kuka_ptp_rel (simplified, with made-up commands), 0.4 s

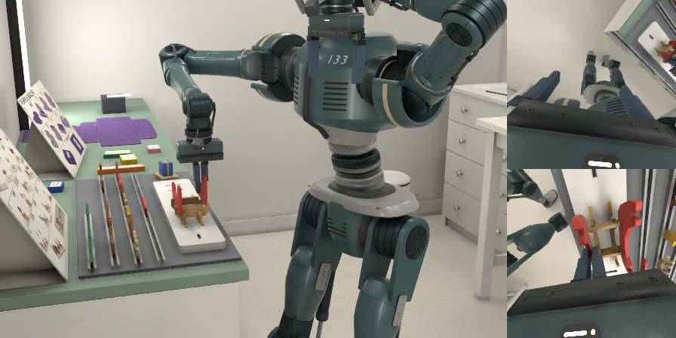R joints 93 68 -112 138 -103 76 5, 295 -240 109, -1 0 -100, 92 -40 -1, 5. L joints 135 49 -82 125 -40 104 -95, 237 166 431, 0 0 -100, 0 -100 0, 110. Torso joints 478. Base. Camera 1205 1122 620, -60 -75 -27, -78 62 -1

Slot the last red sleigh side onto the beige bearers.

R: PTP_REL {A1 -1.48, A2 -0.40, A3 -0.73, A4 -0.65, A5 -1.85, A6 -1.13, A7 0.24}
R: GRIP(0.2)
